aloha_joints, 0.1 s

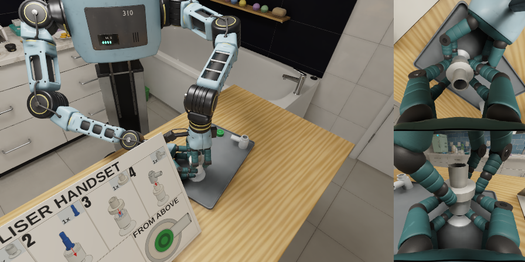R joints 35 13 -65 75 -11 -5 139, 574 118 37, 64 74 -19, 76 -65 0, 34, tips 19 -26 131, 19 25 130, -19 16 129, -19 -17 130. L joints 91 20 -104 64 -83 78 -147, 577 121 78, 0 1 -100, -98 18 0, 31, tips 20 24 130, 19 -23 130, -19 -23 131, -19 25 131. Torso joints 710. Base. Camera 1023 -103 641, -67 32 -67, 39 92 6
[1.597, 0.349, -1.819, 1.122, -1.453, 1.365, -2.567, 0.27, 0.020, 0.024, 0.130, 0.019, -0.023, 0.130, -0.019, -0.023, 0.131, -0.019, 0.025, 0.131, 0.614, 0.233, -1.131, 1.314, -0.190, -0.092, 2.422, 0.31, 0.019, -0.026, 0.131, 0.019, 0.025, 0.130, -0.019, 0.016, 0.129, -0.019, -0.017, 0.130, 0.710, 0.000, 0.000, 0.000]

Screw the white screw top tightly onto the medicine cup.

[1.596, 0.348, -1.818, 1.120, -1.451, 1.366, -2.580, 0.15, 0.020, 0.023, 0.130, 0.019, -0.020, 0.129, -0.019, -0.020, 0.130, -0.019, 0.023, 0.130, 0.621, 0.233, -1.140, 1.305, -0.186, -0.077, 2.424, 0.17, 0.019, -0.008, 0.126, 0.020, -0.002, 0.119, -0.018, 0.006, 0.125, -0.018, -0.004, 0.124, 0.710, 0.000, 0.000, 0.000]
